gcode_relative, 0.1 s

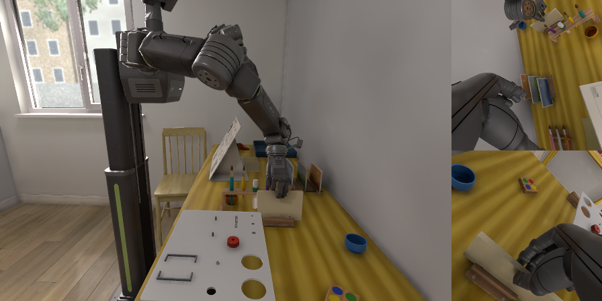R 508 -275 104, 0 18 -98, 0 -98 -18, 2, tips 13 31 105, 21 46 105, 5 46 105, -8 34 49, -18 34 44. L 403 102 440, 6 47 -88, -56 74 36, 81, tips 13 10 103, 18 -89 104, 3 -90 105, -11 -90 102, -24 -88 86. Base. Camera 379 -916 406, -6 97 -25, 100 6 0

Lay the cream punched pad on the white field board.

T1 G91 G1 X-1.3 Y-1.0 Z13.1 A1.3 B-0.6 C-0.1 S0.4
